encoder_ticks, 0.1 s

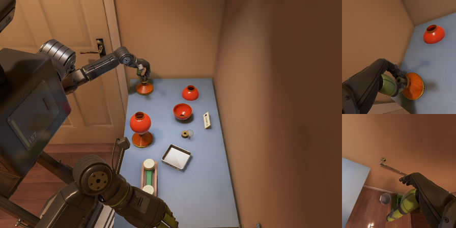R joints 77 41 -58 114 -125 99 -120, 497 -155 389, 0 0 -100, 100 0 0, 96, tips 15 -12 123, 21 106 124, 4 106 125, -13 107 122, -28 104 102. L joints -29 20 59 103 23 -66 19, 156 653 94, -2 1 -100, -44 -90 0, 12, tips 18 -33 124, 24 -59 125, 6 -60 125, -10 -42 57, -22 -41 51. Torso joints 436. Base. Camera 609 -373 1054, -18 63 -75, 96 29 1
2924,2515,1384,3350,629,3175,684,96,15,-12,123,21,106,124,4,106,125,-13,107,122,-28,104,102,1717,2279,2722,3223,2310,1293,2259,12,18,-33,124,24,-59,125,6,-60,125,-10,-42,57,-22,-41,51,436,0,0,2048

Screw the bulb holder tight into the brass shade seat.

2924,2515,1384,3350,629,3175,684,96,15,-12,123,21,106,124,4,106,125,-13,107,122,-28,104,102,1731,2273,2726,3224,2290,1281,2283,12,18,-31,124,23,-61,125,7,-62,125,-10,-40,58,-21,-41,52,436,0,0,2048
